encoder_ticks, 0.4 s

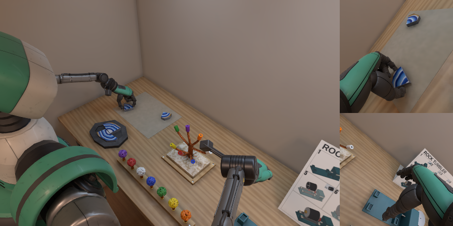R joints 36 111 -38 125 84 -43 31, 418 -397 1042, 0 0 -100, 100 0 0, 96, tips 15 -12 123, 21 106 124, 4 106 125, -13 107 122, -28 104 102. L joints 56 57 -71 65 99 -36 -35, 576 376 801, 1 -1 -100, -88 47 -1, 30, tips 15 -15 124, 15 -77 125, 7 -44 74, -10 -40 66, -21 -40 59. Torso joints 299. Base. Camera -23 -545 1678, 53 53 -66, 70 -71 -1
2453,3314,1618,3468,3005,1562,2400,96,15,-12,123,21,106,124,4,106,125,-13,107,122,-28,104,102,2687,2692,1243,2788,3171,1642,1654,30,15,-15,124,15,-77,125,7,-44,74,-10,-40,66,-21,-40,59,299,0,0,2048

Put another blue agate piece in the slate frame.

2453,3314,1618,3468,3005,1561,2400,96,15,-12,123,21,106,124,4,106,125,-13,107,122,-28,104,102,2687,2692,1243,2788,3171,1642,1655,24,16,-17,124,15,-73,126,7,-44,74,-10,-40,67,-21,-40,60,299,0,0,2048
